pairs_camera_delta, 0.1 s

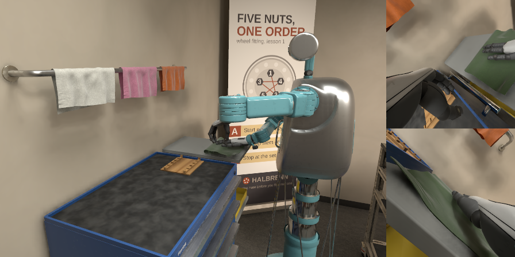R 217 153 1487, -38 84 40, -83 -50 26, 30, tips 55 104 74, 27 143 97, 4 154 101. L 132 61 1246, 0 97 24, 81 14 -58, 42, tips 15 -18 124, 21 -76 126, 4 -75 126. Base. Camera 1439, -1 -97 -24

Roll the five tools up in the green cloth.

R: position x=-8 y=+1 z=+5 grip=+1 thumb thumb_x=+0 thumb_y=+0 thumb_z=+0 index index_x=+0 index_y=+0 index_z=+0 middle middle_x=+0 middle_y=+0 middle_z=+0 | L: position x=+0 y=+0 z=+0 grip=+1 thumb thumb_x=+0 thumb_y=+0 thumb_z=+0 index index_x=+0 index_y=+0 index_z=+0 middle middle_x=+0 middle_y=+0 middle_z=+0 | base forward=+0 left=+0 turn_left=+0.0
